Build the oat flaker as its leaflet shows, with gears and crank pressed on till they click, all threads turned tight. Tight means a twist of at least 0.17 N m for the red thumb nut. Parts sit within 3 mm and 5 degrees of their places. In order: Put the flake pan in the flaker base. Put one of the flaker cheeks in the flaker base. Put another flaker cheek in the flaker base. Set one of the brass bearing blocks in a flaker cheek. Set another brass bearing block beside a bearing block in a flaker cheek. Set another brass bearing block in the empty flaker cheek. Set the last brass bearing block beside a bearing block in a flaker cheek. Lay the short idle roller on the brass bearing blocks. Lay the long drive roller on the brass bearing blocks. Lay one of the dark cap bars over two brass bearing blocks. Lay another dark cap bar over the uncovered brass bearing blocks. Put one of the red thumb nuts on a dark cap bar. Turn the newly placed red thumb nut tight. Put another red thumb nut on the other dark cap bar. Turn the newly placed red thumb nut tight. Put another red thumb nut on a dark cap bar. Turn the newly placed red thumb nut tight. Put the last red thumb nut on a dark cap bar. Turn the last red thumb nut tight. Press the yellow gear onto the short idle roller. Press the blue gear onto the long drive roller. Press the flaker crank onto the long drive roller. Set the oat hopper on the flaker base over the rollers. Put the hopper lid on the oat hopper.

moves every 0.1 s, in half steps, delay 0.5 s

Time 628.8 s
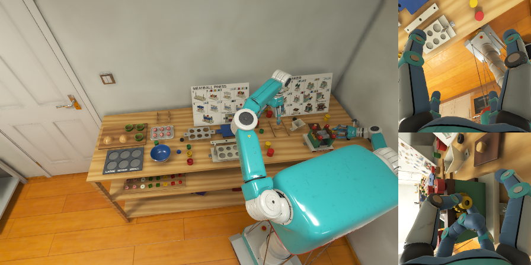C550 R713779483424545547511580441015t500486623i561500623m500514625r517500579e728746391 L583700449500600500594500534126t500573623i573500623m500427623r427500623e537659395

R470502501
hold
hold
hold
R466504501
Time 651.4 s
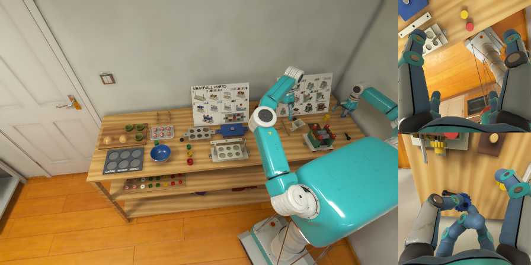C550 R728755497500600500559500581012t500488622i561500623m500514625r517500579e753708432 L601700455500600500593500537126t500573623i573500623m500427623r427500623e556659398

hold
hold
hold
hold
L502498500
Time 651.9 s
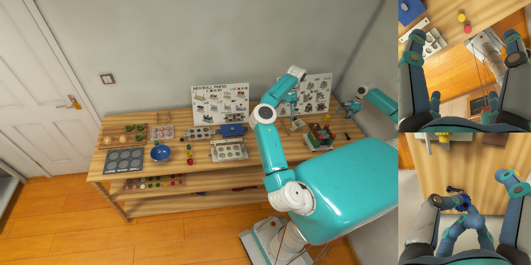C550 R730756496500600500560500580012t500488622i561500623m500514625r517500579e755708428 L602700456500600500594501535126t500573623i573500623m500427623r427500623e558659402

hold
hold
R500488498 B500500500
R500478498500502502500
R498474496502508506500
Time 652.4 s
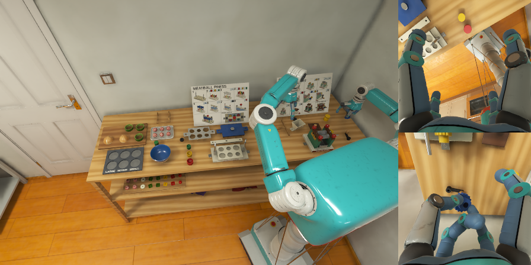C550 R730756496500600500560500580012t500488622i561500623m500514625r517500579e755708428 L602700456500600500593500536126t500573623i573500623m500427623r427500623e557659402

R511478481503520514500 L506498502500500500500
R516486469504534526500 L511492491
R504500470504544534500 L503494492
R494514472501550540500
R496524470497554546500 L494502502
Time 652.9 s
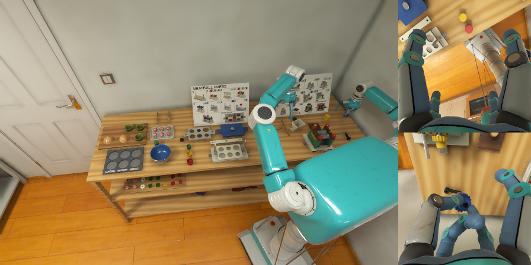C550 R728753498499600500561501579012t500488622i561500623m500514625r517500579e754707431 L600700457500600500593500536126t500573623i573500623m500427623r427500623e556659402

R502528464493556551500
R503528460489554551500
R501526460485550551500 L500494496
R500528462481548553500
R500530464475546554500
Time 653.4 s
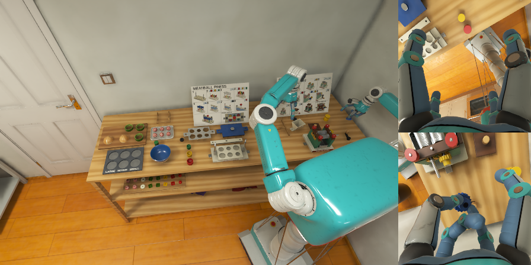C550 R729753490471595508583521552012t500488622i561500623m500514625r517500579e763709418 L602700457500600500594500535126t500573623i573500623m500427623r427500623e558659402

R502530462472542556500
R499528460470536556500
R500530462468532556500
R498532470469528552500
R496534476471522546500
